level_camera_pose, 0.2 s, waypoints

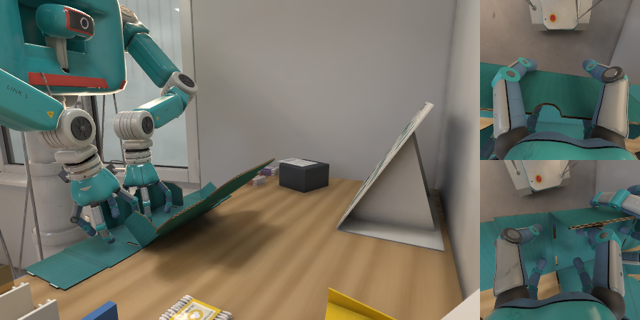R -268 244 556, 15 95 27, 95 -21 21, 70, tips 0 -42 123, 40 0 123, 0 42 123, -42 0 123. L -239 263 667, 3 100 -1, -42 2 91, 93, tips 0 51 123, 52 0 123, 0 -55 123, -51 0 123. Base. Camera 1057, 0 20 98, 100 2 0
R433561389515595527595479521070t500500500i500500500m500500500r500500500 L440566417503600499458502591093t500500500i500500500m500500500r500500500 B500500500

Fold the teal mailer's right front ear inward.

R432561391515595526595479521071t500499500i504500500m500501500 L441568417501600500458501591088m500505500r495500500
